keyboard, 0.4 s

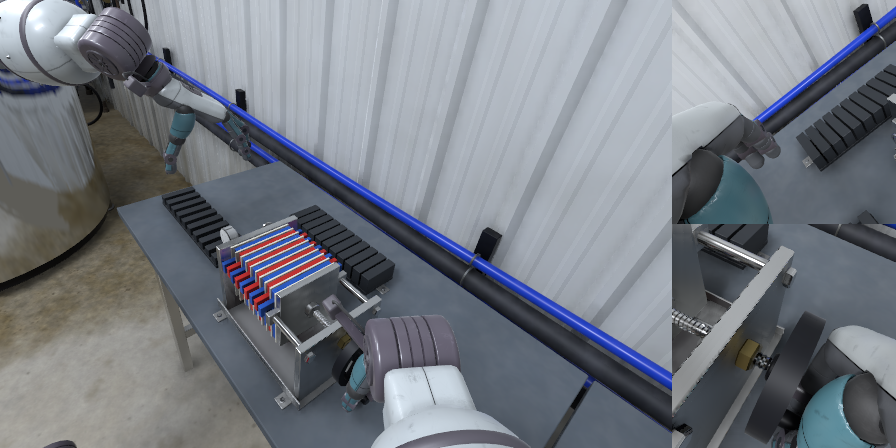R 74 560 300, -41 91 -7, 65 34 68, 0, tips 20 53 151, 25 67 156, 9 56 78. L -233 371 698, 1 100 1, -83 1 -55, 119, tips 21 20 148, 30 -136 150, 5 -136 151. Base. Camera 605, 5 59 80, 100 -9 0

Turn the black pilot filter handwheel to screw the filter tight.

R> a6 r6 s5
